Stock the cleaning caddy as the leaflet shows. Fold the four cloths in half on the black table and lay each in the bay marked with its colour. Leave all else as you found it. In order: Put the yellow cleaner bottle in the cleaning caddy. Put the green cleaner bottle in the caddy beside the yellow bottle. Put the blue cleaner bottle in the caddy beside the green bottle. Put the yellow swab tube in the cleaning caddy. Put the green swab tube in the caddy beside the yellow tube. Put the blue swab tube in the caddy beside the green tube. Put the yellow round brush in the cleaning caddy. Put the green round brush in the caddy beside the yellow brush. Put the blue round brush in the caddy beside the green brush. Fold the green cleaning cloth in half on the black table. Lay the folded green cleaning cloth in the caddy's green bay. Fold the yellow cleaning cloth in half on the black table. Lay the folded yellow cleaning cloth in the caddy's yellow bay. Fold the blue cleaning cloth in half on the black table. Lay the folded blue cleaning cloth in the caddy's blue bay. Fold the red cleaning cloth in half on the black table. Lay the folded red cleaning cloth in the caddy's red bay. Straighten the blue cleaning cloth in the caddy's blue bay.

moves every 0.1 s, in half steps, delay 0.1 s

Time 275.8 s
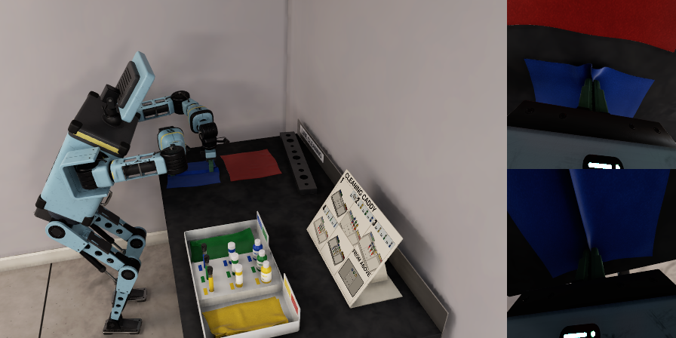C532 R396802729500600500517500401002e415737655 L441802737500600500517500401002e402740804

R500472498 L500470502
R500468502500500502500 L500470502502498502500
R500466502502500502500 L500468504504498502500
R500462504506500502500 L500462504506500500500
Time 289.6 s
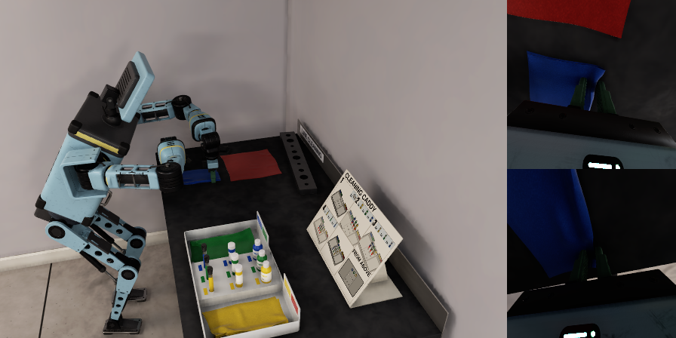C532 R401803707499600504517504402015e414741630 L445803716499600504517504402020e408737781

R498506504500500500496 L500506508500500500495
R498506508 L500506510
R498506508500500500497 L500506514500498500497
R498506508
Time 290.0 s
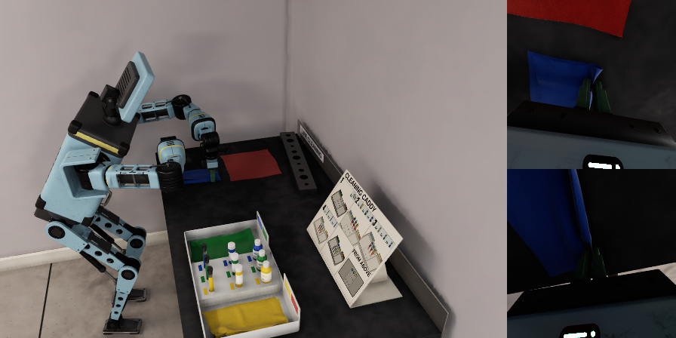C532 R400803708500600504517504402005e414741631 L445803716500600503517503401008e408737782

L502508508502500500497
hold
hold
R500502504500500502504 L504504504500500500504
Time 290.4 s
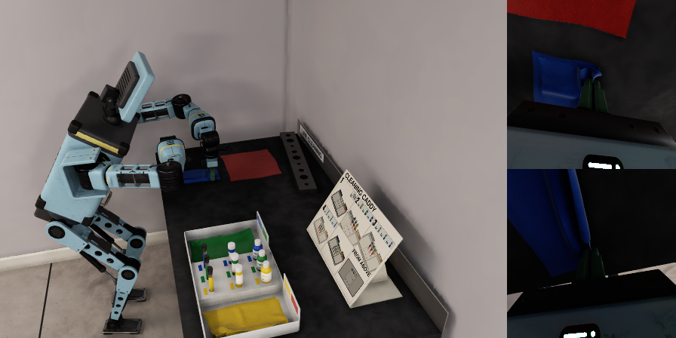C532 R400803709500600503517503402002e415741632 L444802717499600503517503402002e408737783

R500494506 L504498504
R498482506498500500500 L502486506
R498470504 L500472506498500498500
R498464504498500500500 L500464504
